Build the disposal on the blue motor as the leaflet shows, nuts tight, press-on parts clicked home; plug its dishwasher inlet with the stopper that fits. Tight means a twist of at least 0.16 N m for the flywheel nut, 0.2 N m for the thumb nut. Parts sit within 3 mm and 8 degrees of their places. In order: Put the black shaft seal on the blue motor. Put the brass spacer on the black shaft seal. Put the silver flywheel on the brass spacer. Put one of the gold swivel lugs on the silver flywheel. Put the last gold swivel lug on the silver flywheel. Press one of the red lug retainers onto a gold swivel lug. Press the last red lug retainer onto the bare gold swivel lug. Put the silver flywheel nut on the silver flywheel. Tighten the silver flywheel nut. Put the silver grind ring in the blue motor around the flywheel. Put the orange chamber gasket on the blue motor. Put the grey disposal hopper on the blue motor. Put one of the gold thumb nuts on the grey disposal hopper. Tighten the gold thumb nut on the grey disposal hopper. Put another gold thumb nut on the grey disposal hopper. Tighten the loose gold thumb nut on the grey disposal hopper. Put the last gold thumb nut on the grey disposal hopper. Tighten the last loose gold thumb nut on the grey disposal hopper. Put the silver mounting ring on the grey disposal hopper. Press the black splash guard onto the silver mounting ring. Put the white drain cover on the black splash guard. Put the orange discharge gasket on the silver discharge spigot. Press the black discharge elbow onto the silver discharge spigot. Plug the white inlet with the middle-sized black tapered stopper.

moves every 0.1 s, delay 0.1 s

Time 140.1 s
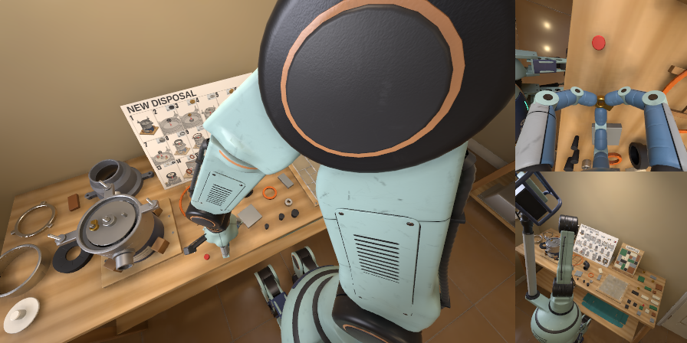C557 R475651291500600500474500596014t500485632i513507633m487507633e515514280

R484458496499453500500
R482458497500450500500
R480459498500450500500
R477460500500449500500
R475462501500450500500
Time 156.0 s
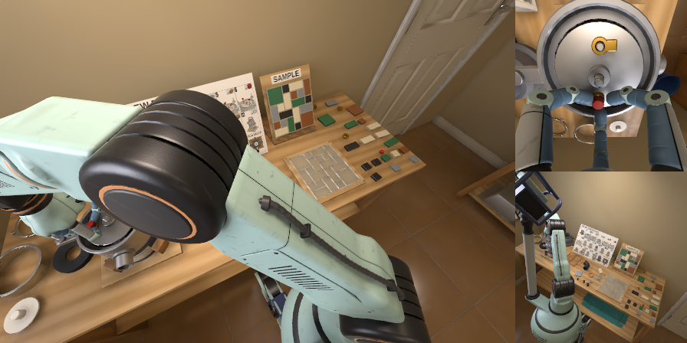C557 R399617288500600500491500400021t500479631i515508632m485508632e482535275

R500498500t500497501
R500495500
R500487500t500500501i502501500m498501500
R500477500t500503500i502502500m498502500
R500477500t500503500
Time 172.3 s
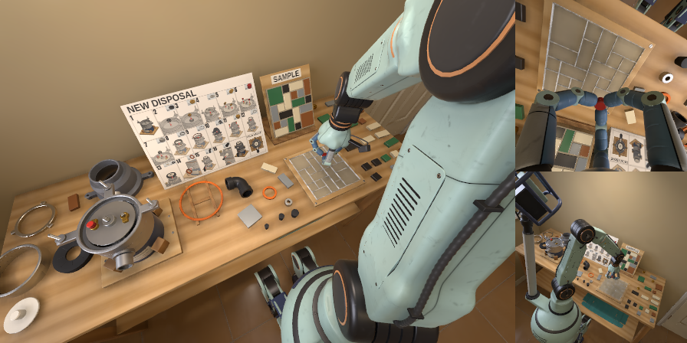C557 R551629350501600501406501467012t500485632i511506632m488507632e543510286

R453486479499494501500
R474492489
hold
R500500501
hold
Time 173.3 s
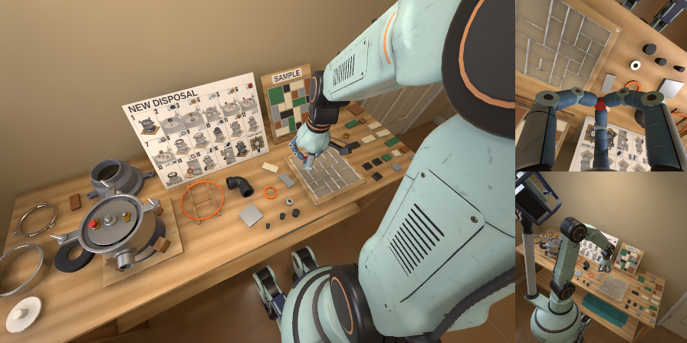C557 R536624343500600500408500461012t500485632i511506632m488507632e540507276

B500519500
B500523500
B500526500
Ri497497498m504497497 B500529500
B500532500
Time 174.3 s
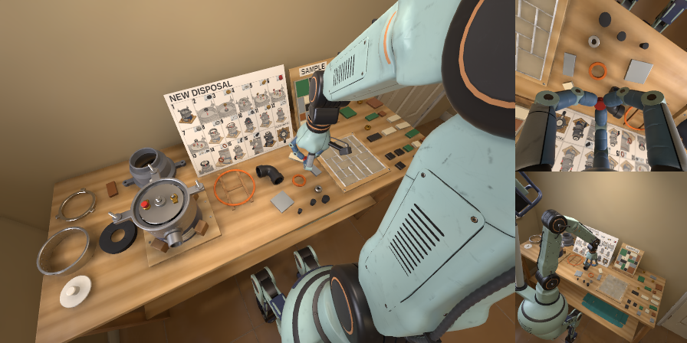C557 R536624343500600500408500461012t500485632i512506632m488507632e542507276

B500538499
B500538499
B500536500
B499535500
B499533500
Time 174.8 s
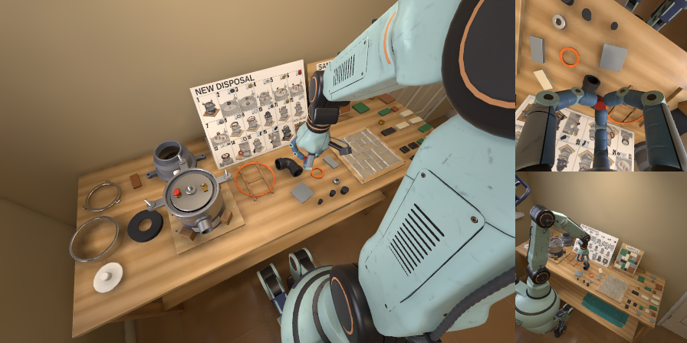C557 R536624343500600500408500461012t500485632i512506632m488507632e542507276

B500532500
B500529500
B500526500
R501500500 B500522500
B500518500
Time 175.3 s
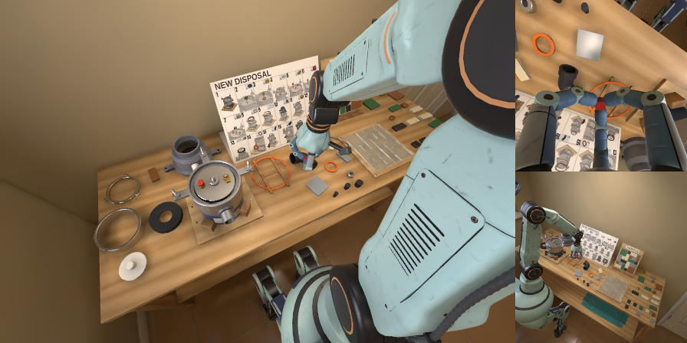C557 R536624343500600500408500461012t500485632i512506632m488507632e541507276

B500515500
B500511500
B500507500
Rt500503498i496499499m504497498
hold
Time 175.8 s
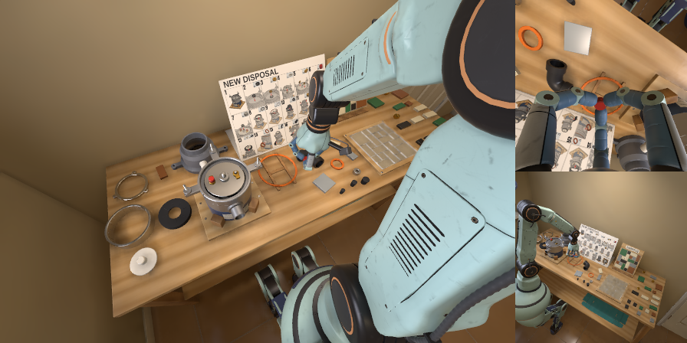C557 R536624343500600500408500461012t500485632i512506632m488507632e540507276

hold
R480485494
R459469488
R450462485
R451465485
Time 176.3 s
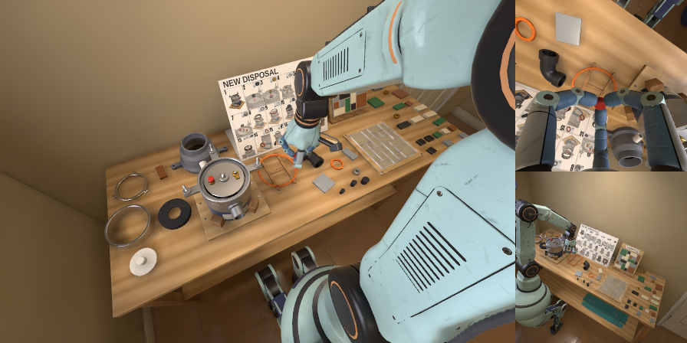C557 R525616339501600501408501461012t500485632i511506633m487507632e540506270

R449470486
R447479485
R442490483
R442501482
R450511485
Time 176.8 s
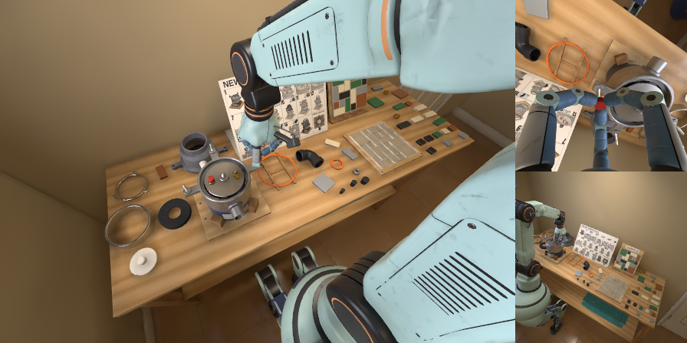C557 R497605331501600501408502461012t500485632i511506633m487507632e542505266

R461517488i497497497
R478513494
R493505498499500501500
hold
R500500500
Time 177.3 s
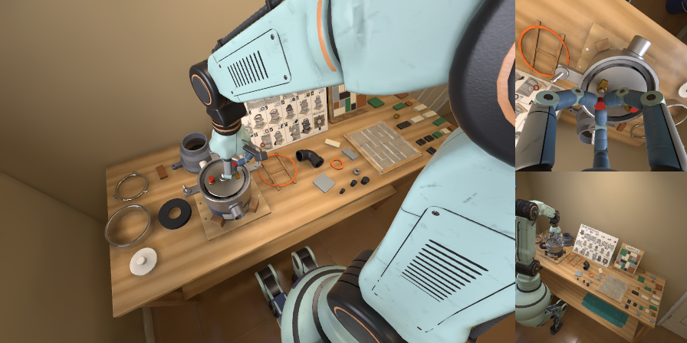C557 R484610327501600500408501461012t500485632i511506632m488507632e536506272

R499500500500499501500
hold
R500503499
R500508499
R499511499
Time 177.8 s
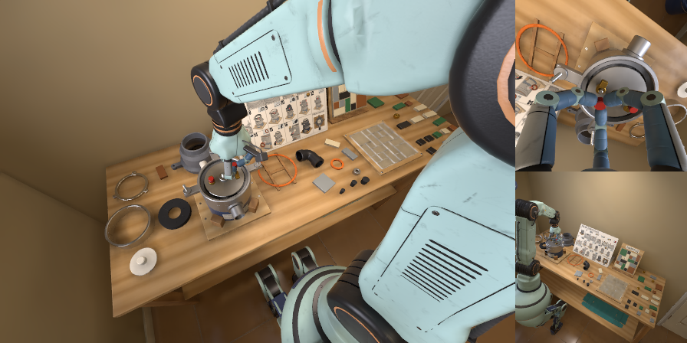C557 R483611327500600500408500461012t500485632i511506632m488507632e536506272

R499512500
R500510500
R500505500
hold
hold
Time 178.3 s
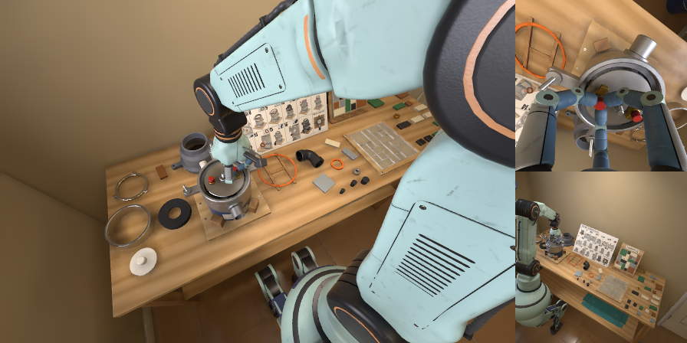C557 R483615327500600500408500461012t500485632i511506632m488507632e535507274

R500501500
R500503500500501500500
R500504500
R500504500
R500504500
R500505500t500503499i497499499
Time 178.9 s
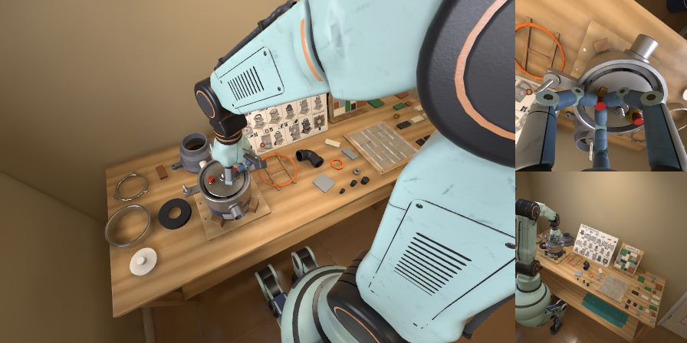C557 R483617327500600500408500461012t500485632i511506632m488507632e534507274

R500504500500501500500
hold
hold
R499501501500496500500
R499501502500492500500
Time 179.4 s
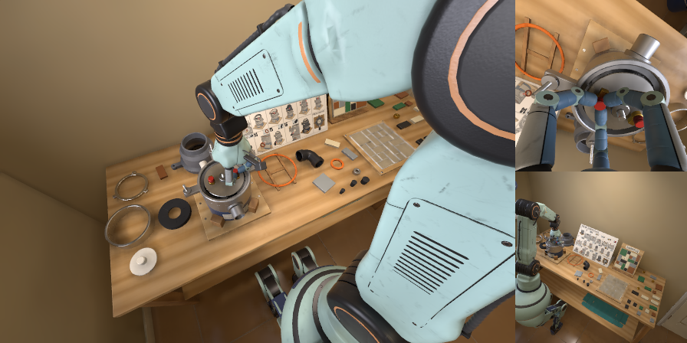C557 R483618327500600500408500462012t500485632i511506632m488507632e534508275

hold
R499501501500498500500
hold
hold
R500501500t500502499i498499499m503497498
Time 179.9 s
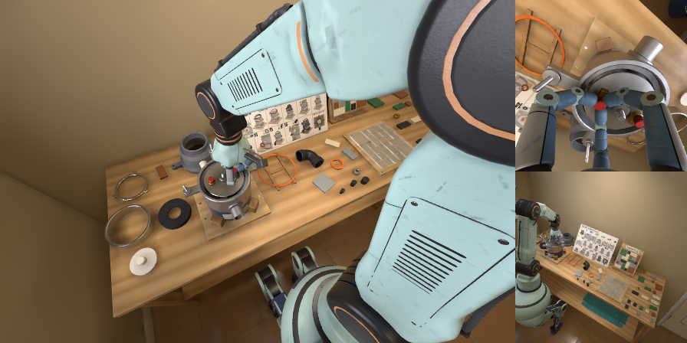C557 R483618327500600500411500455012t500485632i511506632m488507632e533508275

Rt500501500i499500500m501499500
Rt500499500i501501500m499501500
Rt500497500i503502500m497502500
Rt500495500i505503500m496503500
R500500500t500494500i507504500m495503500
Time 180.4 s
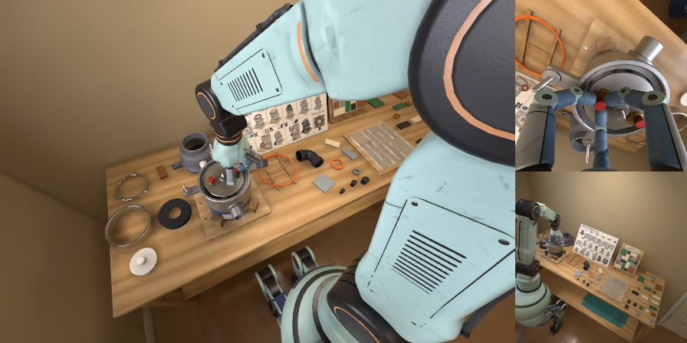C557 R483618327500600500411500455016t500483632i513507632m486508632e533508275

Rt500497500i507505501
Ri506504501
Ri503502501
R500495500i501501501
R500489500i498499500
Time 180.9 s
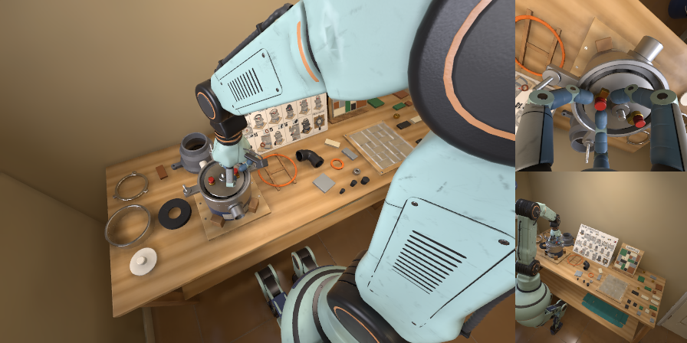C557 R483617327500600500411500455027t500479632i520511632m482510632e534508275

R500481500i498499500
R500474500
R499469500
R499470500
R500482500
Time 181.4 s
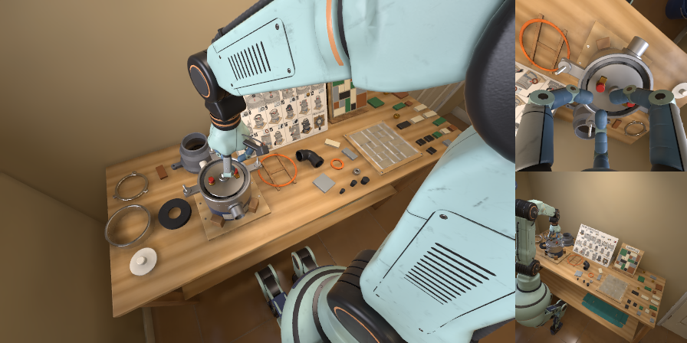C557 R483605327500600500410500455026t500479632i518511632m482510632e537506271

R500494500
R500499500
hold
Ri500500501m500500501
Rt500489506i510506507m490506507
Rt500460512i535520514m465520514
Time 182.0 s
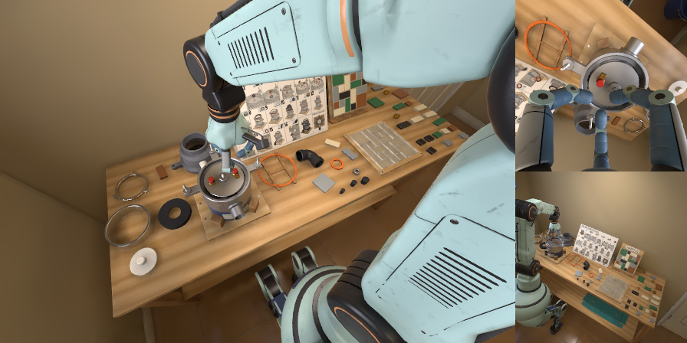C557 R483601327500600500410500455027t500479633i519511633m481510633e539506270

Rt500436507i562536505m438536505
Rt500430492i566538489m434538489
Rt500450484m454527482
Ri523513485m477513485
Rt500489492
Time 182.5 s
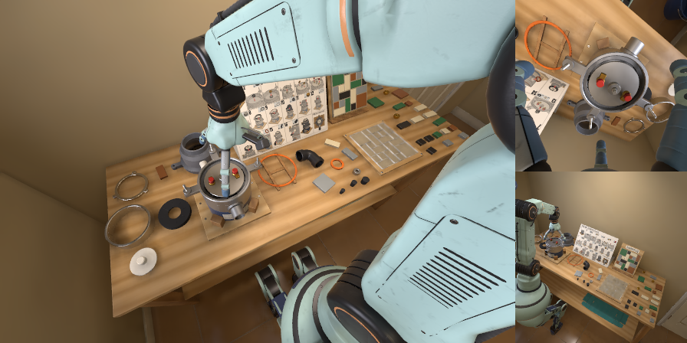C557 R483601327500600500410500455142t500398632i590552633m409552633e539506270

hold
R504501501500501500500t500508507i495497503m506497504
R526503507500506500500t500511509i488493508m511494508
R550505513500511500500t500511509m511494508
R561507515500514500500t500513510i490494508m510494508
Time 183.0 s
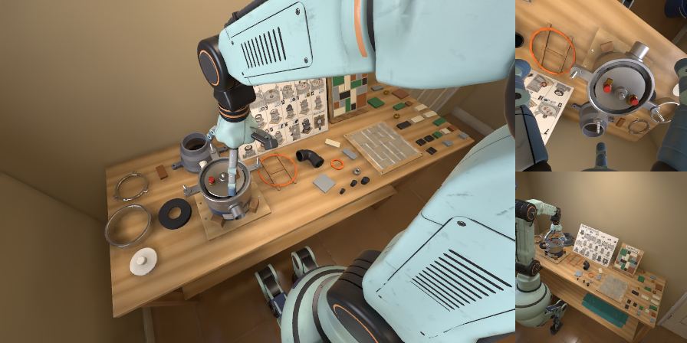C557 R491602329500600500408500461142t500400635i588551634m412551634e540505268

R562509515500515499500t500512508i489494508m509495506
R560514515500515499500t500513508i490494508m512493509
R560518515500515499500t500511504i489494507m511494507
R561522515500515499500t500508503i490495505m510495506
R560524515501514498500t500506501i490494503m511494503
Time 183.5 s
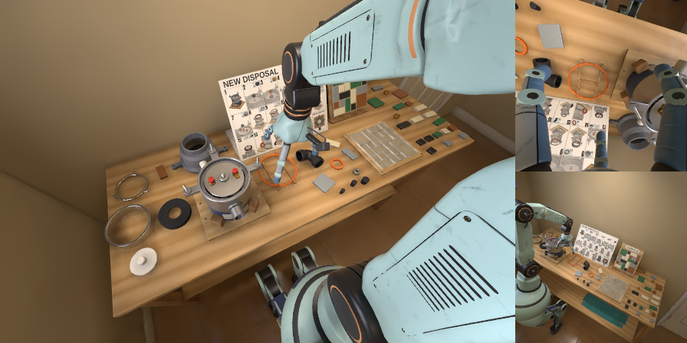C557 R523610337498600499401498487142t500418646i573542645m427542645e542504264

R560525515501514498500i490494501m509495501
R559525514500515498500t500503500i490494500m510494500
R559525514500515498500t500505500i490494500m509495500
R559525515501515499500t500510500i496498500m508495500
R559525514501514499500t500510500i496498500m503498500
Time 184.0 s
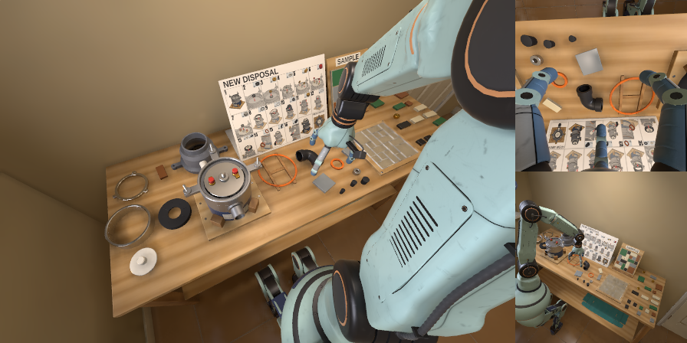C557 R554623345499600499401499514123t500426647i558533647m442534647e542507276

R560525514500515498500t500509500i497498500m503498500
R558525514500515498500t500499500i494496500m505497500
R557526514500514498500t500509501i481489500m519489500
R550529512501512499500t500502500i500500499m500500499
R540529509501510499500t500509500i493496500m507496500
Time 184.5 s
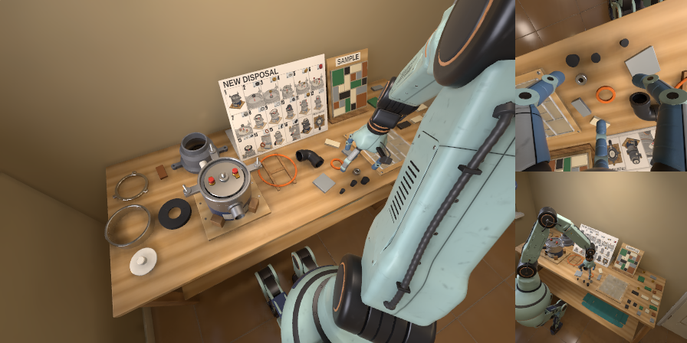C557 R585636352499600499408500540097t500437648i546527647m454527647e553514295

R522519505t500498499i509506499m490505499
Ri506504500
Ri507504500
R500500500500501499500m497502500
hold
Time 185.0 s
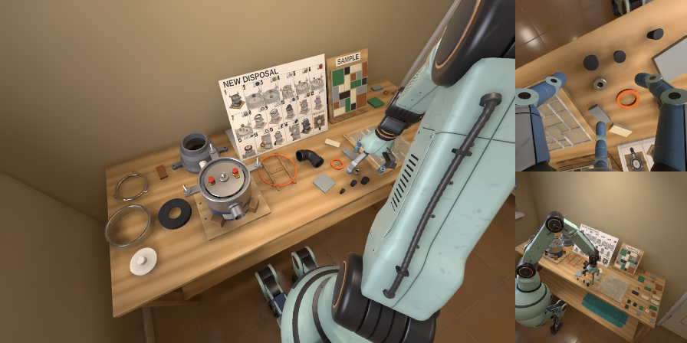C557 R592643354500600500411500546109t500437647i554531647m446531646e559519303

R500500500500500500500
hold
R500500500
Rt500508500i495497500m505497500
R500503500500499500500t500514500i490494500m510494500
R500506499500498500500m510494500
R500507499500498500500i490494500m510494500
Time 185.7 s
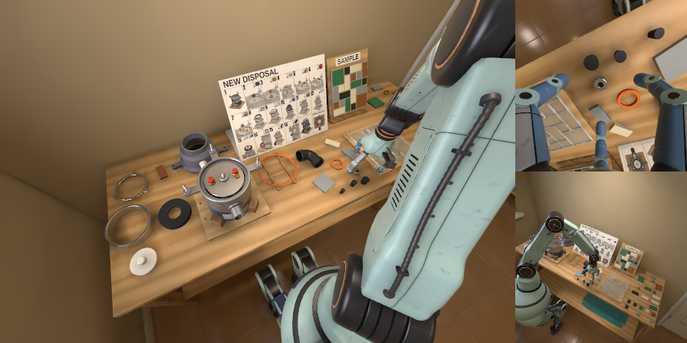C557 R592643354500600500411500546099t500444647i550529647m449529647e559519303

R501507500500498500500i490494500m510494500
R501507499500498500500t500502500i490494500m510494500
R500507499t500504500i490494500m511494500
R500511499500499500500t500511500i489494500m511494500
R500515500t500512500i489494500m511494500
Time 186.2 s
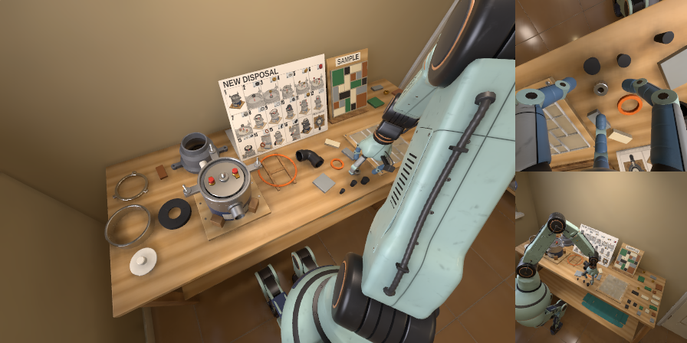C557 R593647354500600500410500543071t500452647i536520647m464520647e560521305

R500516500500499500500t500512500i495497500m505497500
R500514500t500512500i495497500m505497500
R500509499t500504499i494497498m506497498
Rt500511496i482490493m518490493
Rt500504499i495497499m504498499
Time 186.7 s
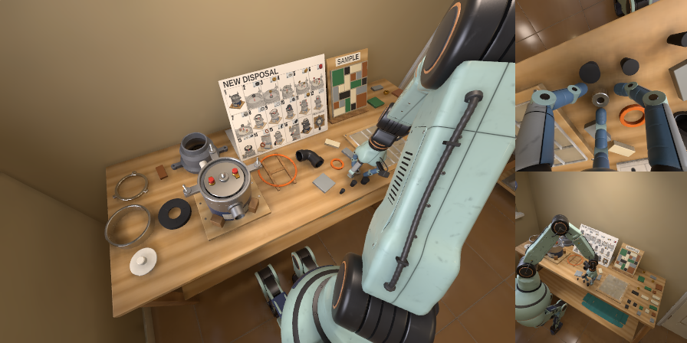C557 R593654353500600500409500541043t500469647i525514647m475514647e562524309

Rt500511497i490494496m510494496
Rt500496502i506503503m494503503
Rt500500502i501500503m499501503
Rt500498502i502501502m498501502
Rt500506498i493496497m507496497
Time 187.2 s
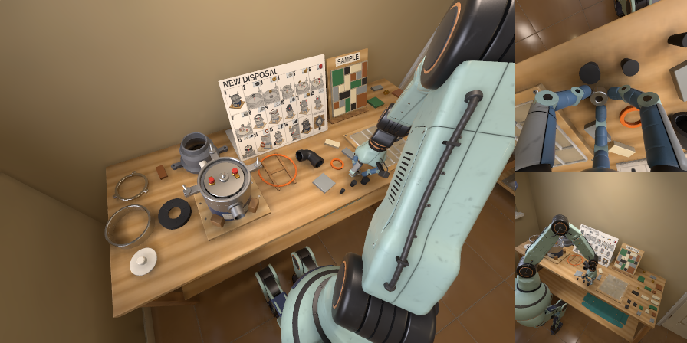C557 R593654353500600500409500541030t500474646i518510645m482511645e562524309

Rt500512495i485492492m515491492
Rt500503500i498499501m502499501
Rt500499501i501501501m498501501
Rt500504499i495497498m505497498
Rt500510496i488493493m512493493
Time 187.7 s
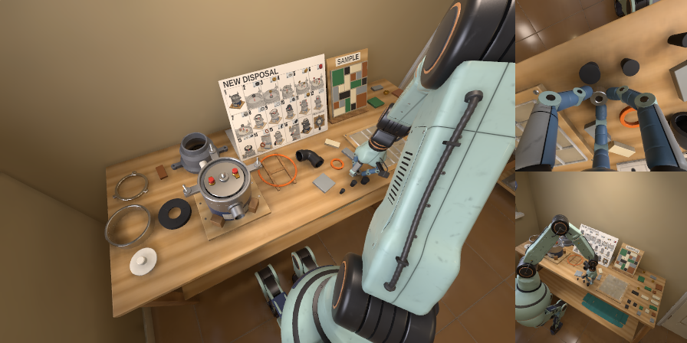C557 R593654353500600500409500541023t500477646i515509646m484509645e562524309

Ri487492493m513492493
Rt500511495i487492493m513492493
hold
Ri488493494m512493494
Rt500511496
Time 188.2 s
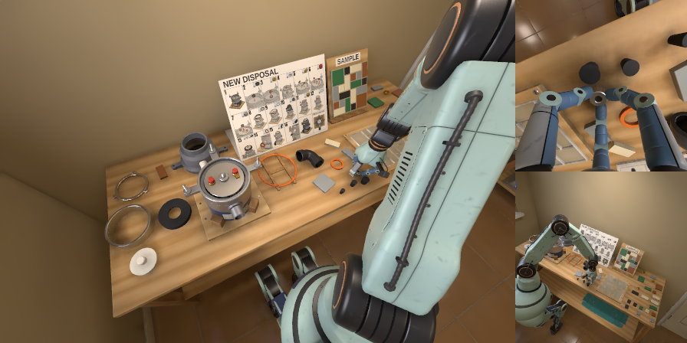C557 R593654353500600500409500541020t500478645i513508644m486508644e562524309

hold
hold
R499496500
R497491499500498500500
R487486496500492500500
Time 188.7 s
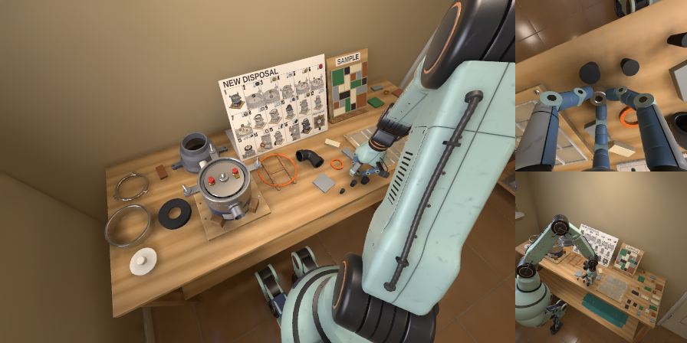C557 R592654353500600500409500541020t500478646i513508645m486508645e562524308

R472483491500483500500
R459479486500476500500
R452477482500472500500
R449477480500469500500
R449476478500469501500
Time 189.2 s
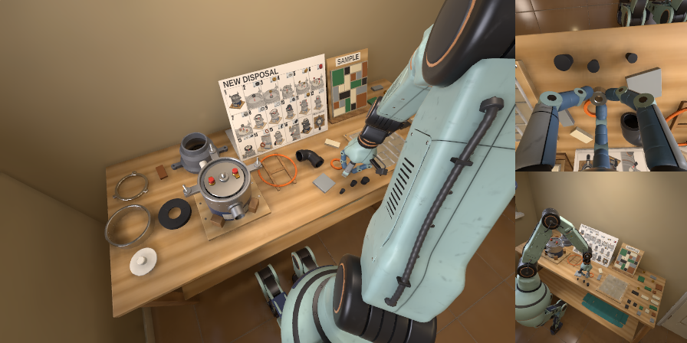C557 R576644348501600500400501509020t500478646i513508645m486509645e552515297

R450474477499469501500
R451473476499468501500
R452472476499468501500i489492493m512491493
R452470477500468501500
R452469479500469501500
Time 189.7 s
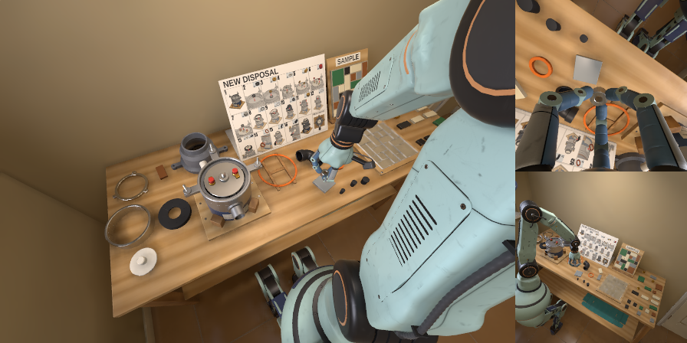C557 R550630335501600500413501452020t500478646i513508645m486509645e541506274

R451468482499468501500
R452468486499468501500
R451467490499469501500
R448467494499468501500
R447470497499468501500
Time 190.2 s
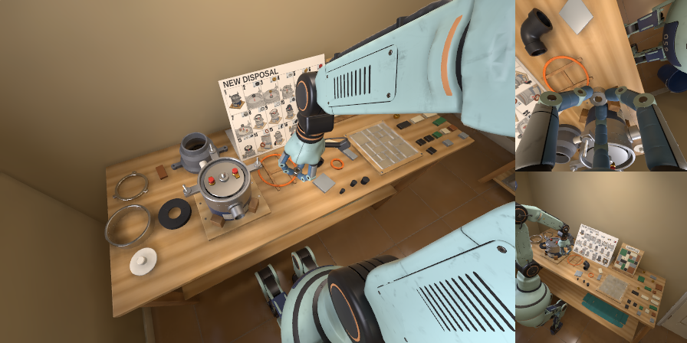C557 R524613326501600501454501411020t500478646i513507644m486508645e544504256

R445476499499468501500
R442485500499469501500
R440492499499468501500
R438495498500468501500
R445501497500472501500i490493494
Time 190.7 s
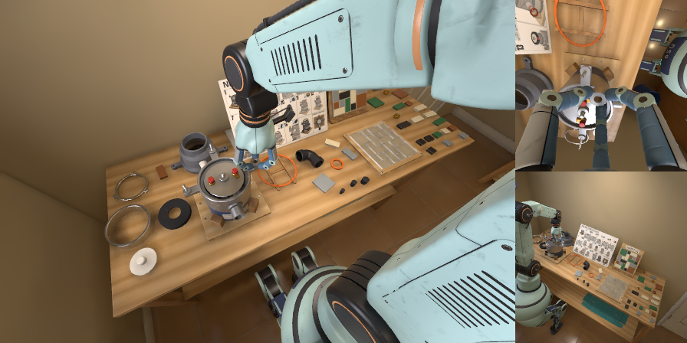C557 R495602325501600500512500401020t500478646i513507644m486508645e544504263

R455509496500477501500
R472510498500485501500
R487505499
R497501500
hold
